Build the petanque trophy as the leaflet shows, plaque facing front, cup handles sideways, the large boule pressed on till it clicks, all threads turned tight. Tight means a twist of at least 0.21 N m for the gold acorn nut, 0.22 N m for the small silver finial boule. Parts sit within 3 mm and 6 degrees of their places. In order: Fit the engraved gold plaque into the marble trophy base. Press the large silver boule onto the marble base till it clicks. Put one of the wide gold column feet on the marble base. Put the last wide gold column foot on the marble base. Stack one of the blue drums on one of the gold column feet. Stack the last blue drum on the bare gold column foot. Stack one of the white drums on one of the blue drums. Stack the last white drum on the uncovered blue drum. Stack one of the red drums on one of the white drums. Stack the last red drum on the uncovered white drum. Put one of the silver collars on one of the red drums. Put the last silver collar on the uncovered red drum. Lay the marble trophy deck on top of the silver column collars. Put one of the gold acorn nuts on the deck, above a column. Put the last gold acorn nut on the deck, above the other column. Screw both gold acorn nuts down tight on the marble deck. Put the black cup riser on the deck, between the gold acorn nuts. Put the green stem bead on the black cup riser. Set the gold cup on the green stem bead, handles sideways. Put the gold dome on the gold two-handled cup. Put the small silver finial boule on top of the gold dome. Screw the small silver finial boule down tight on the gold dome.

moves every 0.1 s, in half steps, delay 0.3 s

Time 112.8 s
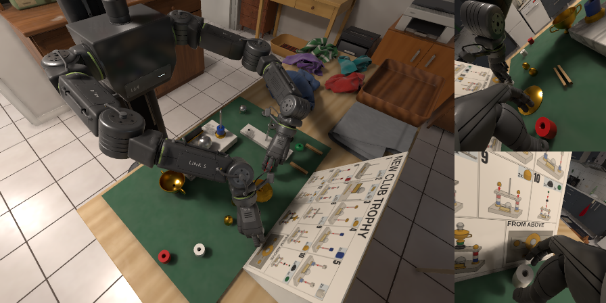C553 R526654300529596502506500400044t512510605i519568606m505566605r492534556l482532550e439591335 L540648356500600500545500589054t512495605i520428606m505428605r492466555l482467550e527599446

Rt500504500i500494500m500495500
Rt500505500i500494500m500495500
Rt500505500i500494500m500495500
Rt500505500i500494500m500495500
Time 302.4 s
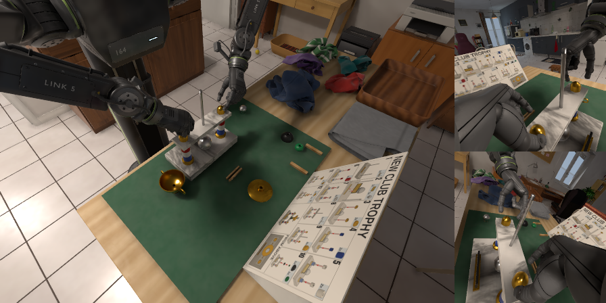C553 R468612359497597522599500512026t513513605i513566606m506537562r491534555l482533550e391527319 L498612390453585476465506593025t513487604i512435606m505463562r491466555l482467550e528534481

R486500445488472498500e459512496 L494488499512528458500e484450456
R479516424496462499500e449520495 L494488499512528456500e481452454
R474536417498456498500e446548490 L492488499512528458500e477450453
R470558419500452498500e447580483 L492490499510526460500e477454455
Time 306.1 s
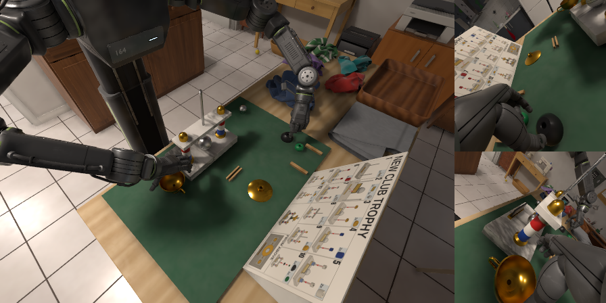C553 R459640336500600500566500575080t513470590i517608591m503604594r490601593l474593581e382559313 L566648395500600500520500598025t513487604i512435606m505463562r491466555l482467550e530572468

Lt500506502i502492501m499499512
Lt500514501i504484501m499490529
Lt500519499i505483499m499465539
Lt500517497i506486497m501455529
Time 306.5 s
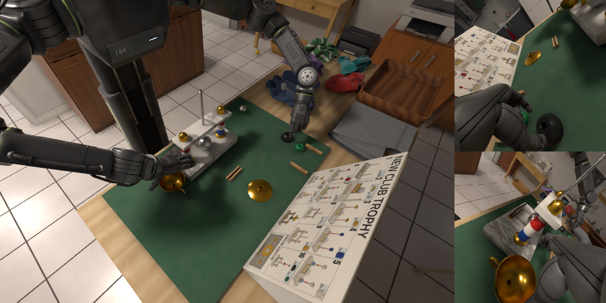C553 R459640336500600500566500575080t513469589i517610589m503610591r489611588l475604572e382559313 L566648395500600500520500598027t513488605i513433606m505464563r491466555l482467550e530572468

Lm501462512
Lm501476501
hold
Lm500495500
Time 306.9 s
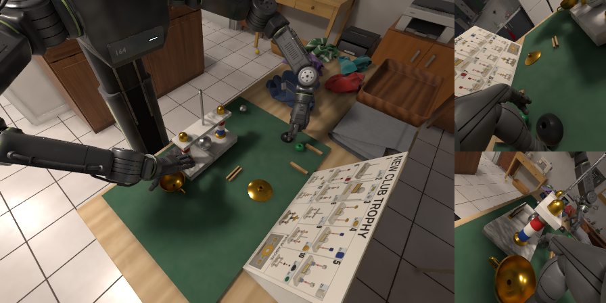C553 R459640336500600500566500575080t513469589i517610589m503610591r489611587l475603572e382559313 L566648395500600500520500598074t513508604i519416606m505426605r491466555l482467550e530572468

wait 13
Rt500501502i500499502m500499502r500498502l501498503 L498502502t500494502i500499500m500502500
Rt500507507i500493506m500493506r500493506l501495506 L496506503t500489502i500503500m500505500
Rt500509508m500494505l501498502 L497510505m500505500
Rt500503503i500498501m500499500r500495504l500499501 L497512505i500503500m500505500
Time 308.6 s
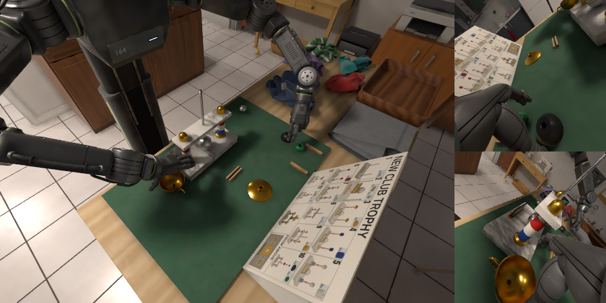C553 R459640336500600500566500575080t513469589i517610589m503610591r489611587l475603572e382559313 L566648395500600500520500598080t513511603i520414605m505410605r491466555l482467550e530572468

Rt500497497i500498501m500498501l501498502 L497518505t500497500i500504500m500505500
Rt500499499i500495503m500495503r500496503 L496524503498500498500t500497500i500504500m500505500
Rt500502501i500496503m500496504 L496534503t500497500i500504500m500505500
Ri500497503m500496503 L496540503t500497500i500503500m500505500
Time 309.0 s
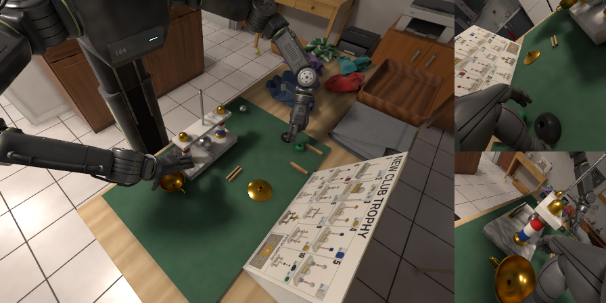C553 R459640336500600500566500575080t513476596i517604595m503605595r489604593l476600576e382559313 L565650395500600500520500598071t513500605i520418606m505416605r491466555l482467550e530573468

Rt500503502l500499501 L498534502t500497500i500504500m500505500
Rt500503502i501500500m500499500 L496526503t500497500m500505500
Rt500504502i500497501m500498501 Lt500497500i500503500m500505500e498506486
Rt500501500i500499500m500500501 Lt500497500i500504500m500505500
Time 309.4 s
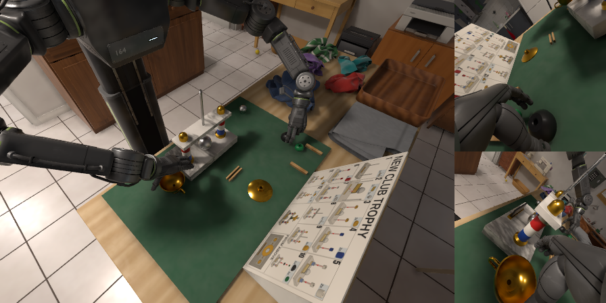C553 R459640336500600500566500575080t513476595i517600597m503601598r489601596l477598578e382559313 L565655396500600500520500598062t513497605i520423606m505422605r491466555l482467550e529576467

Rt500502501i500498501m501500500 Lt500497500m500505500
Rt500499500i500501500m500501500 Lt500497500i500504500m500505500
Lt500497500i500504500m500505500
Rt500499500 Lt500497500i500504500m500502500
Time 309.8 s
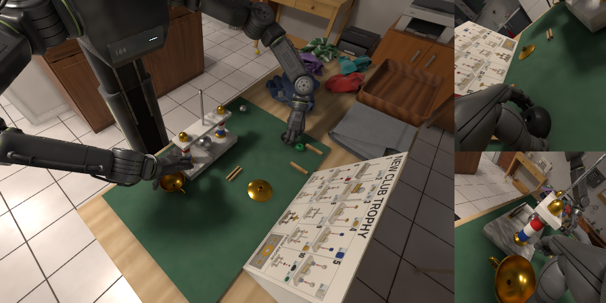C553 R459640336500600500566500575080t513480597i518598598m503599600r489600596l476597579e382559313 L565658396500600499520501598053t513493605i520427606m505428605r491466555l482467550e528578465

Lt500501500i500504500m500499500
Li500501500m500499500
Lt500495500i500502500m500503500
Lt500488499i500504499m500506499r500500498l500500498
Lt501484498i500507499m500508498
Li499508499r500500497
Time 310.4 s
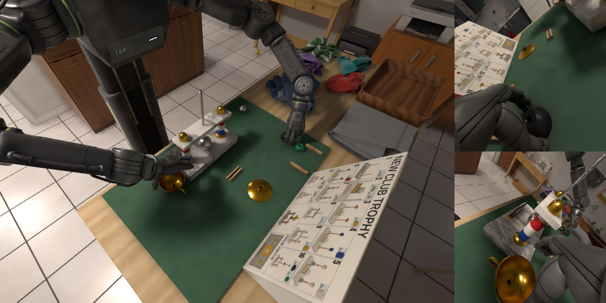C553 R459640336500600500566500575080t513479598i518599598m503600600r489600596l476597579e382559313 L565658396500600499520500598048t513493605i520432606m505432605r491466555l482467550e528578465

Lt501484498i499509499m500509498l501500498
Lr500500498
Lr500500498l500500498
Lr500500498l500500498
L498494500
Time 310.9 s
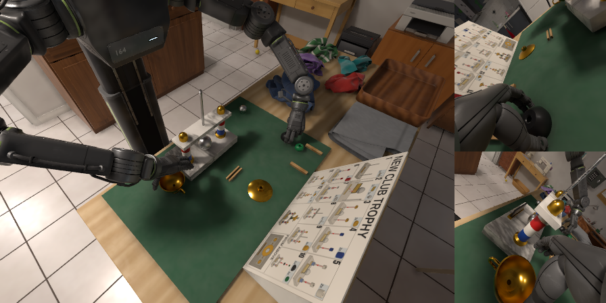C553 R459640336500600500566500575080t513479598i518599598m503600600r489600596l476597579e382559313 L565658396500600500520500598045t513491604i520433605m505434605r492466552l483467547e528578465

L492478499r500500498l500499498
L481454497500502500500
L462428491500504500500
L443406486500506500500r500499498l500499499
L427392482500508500500e514422542
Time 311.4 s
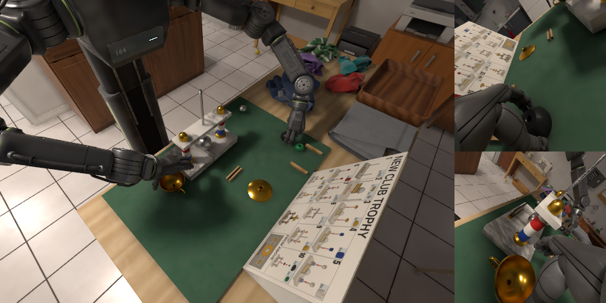C553 R459640336500600500566500575080t513479598i518599598m503600600r489600596l476597579e382559313 L565657395500600500520500598045t513491604i520433605m505434605r492466550l482466544e528577465

L416386480500508502500e511414535
L410384478500510502500
L408384479500510502500
L406386477500510502500r500499500
